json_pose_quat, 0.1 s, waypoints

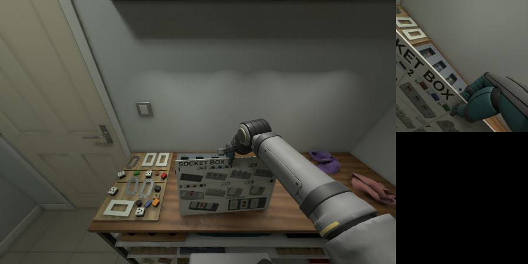R 385 35 291, -9 0 -100, 99 5 -9, 0, tips 13 34 104, 17 43 105, 5 44 105. Base. Camera 28 158 676, 82 0 -57, 0 -100 0
{"arm": {"position": [0.385, 0.035, 0.291], "rotation": [0.032, -0.687, -0.725, 0.033], "gripper": 0.000, "thumb": [0.013, 0.034, 0.104], "index": [0.017, 0.043, 0.105], "middle": [0.005, 0.044, 0.105]}, "base": [0.000, 0.000, 0.000]}

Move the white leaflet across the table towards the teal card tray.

{"arm": {"position": [0.385, 0.031, 0.291], "thumb": [0.019, 0.065, 0.086], "index": [0.016, 0.023, 0.095], "middle": [0.004, 0.035, 0.100]}, "base": [0.000, -0.001, 0.000]}
